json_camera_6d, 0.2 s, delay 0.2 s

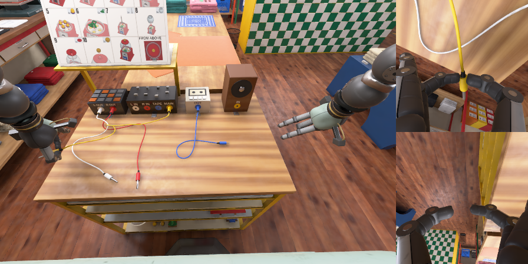R 406 -8 584, 11 37 92, -99 9 9, 25, tips 0 -22 128, 23 102 129, 0 20 131, -23 102 129. L -471 65 549, -16 58 80, 40 77 -49, 8, tips 0 15 128, 23 -85 143, 0 -10 131, -23 -80 144. Base. Camera 543, 0 -64 -77
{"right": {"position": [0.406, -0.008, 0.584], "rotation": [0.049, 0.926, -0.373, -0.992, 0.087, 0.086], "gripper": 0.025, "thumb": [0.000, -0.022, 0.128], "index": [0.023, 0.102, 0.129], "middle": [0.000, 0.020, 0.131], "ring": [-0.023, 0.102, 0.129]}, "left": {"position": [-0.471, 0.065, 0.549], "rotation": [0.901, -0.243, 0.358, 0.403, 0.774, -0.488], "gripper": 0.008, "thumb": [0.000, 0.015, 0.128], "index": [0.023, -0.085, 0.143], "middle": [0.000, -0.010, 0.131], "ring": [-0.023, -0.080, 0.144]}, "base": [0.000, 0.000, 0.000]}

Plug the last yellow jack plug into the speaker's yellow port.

{"right": {"position": [0.405, -0.008, 0.584], "rotation": [0.049, 0.926, -0.373, -0.992, 0.087, 0.086], "gripper": 0.025, "thumb": [0.000, -0.023, 0.129], "index": [0.023, 0.102, 0.129], "middle": [0.000, 0.021, 0.131], "ring": [-0.023, 0.102, 0.129]}, "left": {"position": [-0.471, 0.063, 0.547], "rotation": [0.901, -0.243, 0.359, 0.403, 0.773, -0.490], "gripper": 0.000, "thumb": [0.000, 0.008, 0.125], "index": [0.023, -0.088, 0.140], "middle": [0.000, 0.002, 0.124], "ring": [-0.023, -0.078, 0.145]}, "base": [0.000, 0.000, 0.000]}
